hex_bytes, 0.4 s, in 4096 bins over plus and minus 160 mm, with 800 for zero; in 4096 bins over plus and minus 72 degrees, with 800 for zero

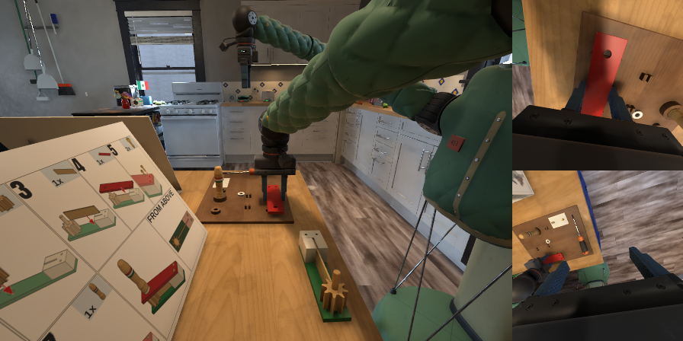R -36 -7 923, 0 100 0, 6 0 100, 110. L 49 299 605, 0 100 0, -100 0 1, 41. Camera 327, 0 34 94, 100 1 0

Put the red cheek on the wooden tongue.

8008008008008008000008C77B26B4800800800B80
